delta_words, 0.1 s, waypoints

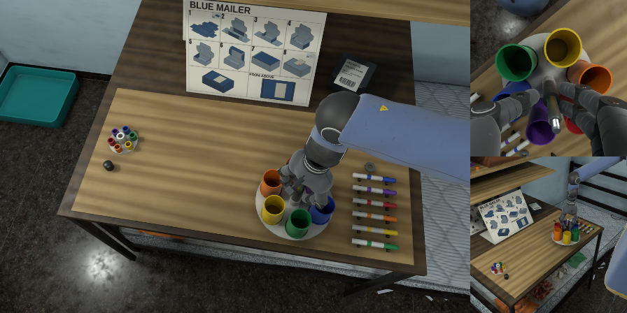R 157 874 334, -4 100 3, -64 -5 77, 28, tips 0 -26 177, 15 25 178, -15 25 178. Base. Camera 1797, -1 90 44, 100 1 0

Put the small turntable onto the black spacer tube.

R up 5 tipright 1 open 1t500501500i500500500m500500499 B500500500
